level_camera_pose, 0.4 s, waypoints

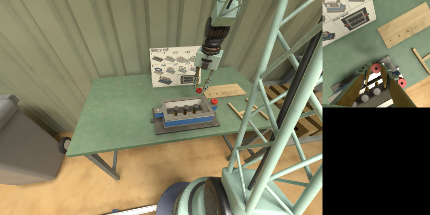R 251 495 616, 2 100 2, 88 -1 -47, 36. Base. Head -11 48. Camera 648, 0 74 67, 100 0 0
R563624404502600502588499453036 B500500500 E500500

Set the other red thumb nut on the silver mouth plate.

R529621388500600500599500484025
